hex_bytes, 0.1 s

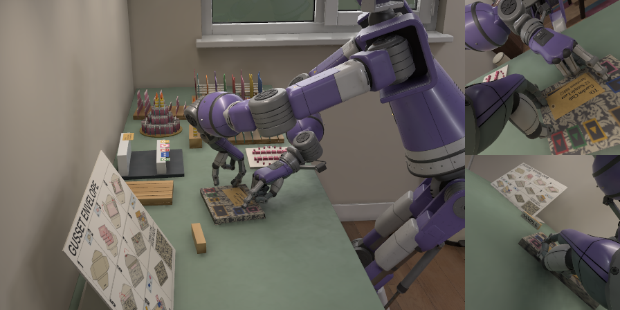R 70 733 1433, -33 92 -22, -79 -40 -47, 0, tips 33 78 94, 29 111 121, 5 40 64, -10 38 59. L -24 694 1518, -18 98 -6, -91 -19 -37, 39, tips 15 -20 124, 23 -74 125, 6 -74 125, -10 -40 66. Base. Camera 730, 0 37 93, 100 1 0

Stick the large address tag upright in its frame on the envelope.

800800800800800800FFF8008008008008008008008008008008008008067FE7EF8008008009338008008008077F47F7800800800800800800800800800
